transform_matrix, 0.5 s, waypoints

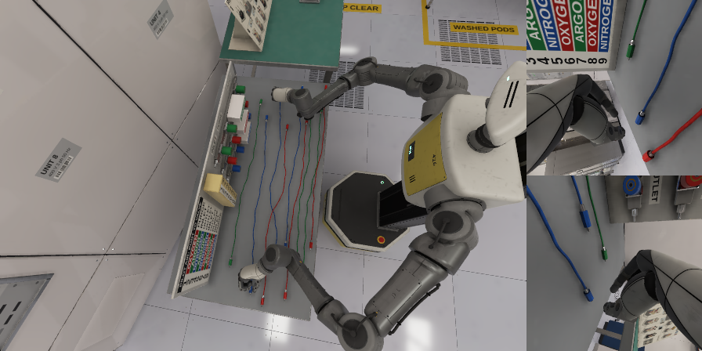R 664 -425 812, 7 -74 -67, 99 10 0, 10, tips 15 32 134, 17 69 135, 7 47 80, -11 44 71. L 653 537 812, -6 75 -66, -100 -7 0, 10, tips 15 -32 135, 16 -69 135, 7 -47 81, -11 -44 71. Base. Camera 546 369 1877, 12 -29 -95, -98 -16 -7
right matrix: -0.068 0.995 0.074 0.664 0.663 0.100 -0.742 -0.425 -0.745 -0.002 -0.667 0.812; gripper: 0.010; thumb: 0.015 0.032 0.134; index: 0.017 0.069 0.135; middle: 0.007 0.047 0.080; ring: -0.011 0.044 0.071
left matrix: 0.045 -0.997 -0.058 0.653 -0.658 -0.074 0.749 0.537 -0.752 0.005 -0.660 0.812; gripper: 0.010; thumb: 0.015 -0.032 0.135; index: 0.016 -0.069 0.135; middle: 0.007 -0.047 0.081; ring: -0.011 -0.044 0.071
base: 0.000 0.000 0.000

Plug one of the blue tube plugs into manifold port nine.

right matrix: -0.060 0.993 0.101 0.663 0.501 0.117 -0.858 -0.424 -0.863 -0.001 -0.504 0.758; thumb: 0.016 0.032 0.135; index: 0.017 0.069 0.136; middle: 0.007 0.047 0.081
left matrix: 0.033 -0.998 -0.062 0.653 -0.497 -0.070 0.865 0.535 -0.867 0.002 -0.498 0.758; index: 0.016 -0.070 0.135; ring: -0.011 -0.043 0.071
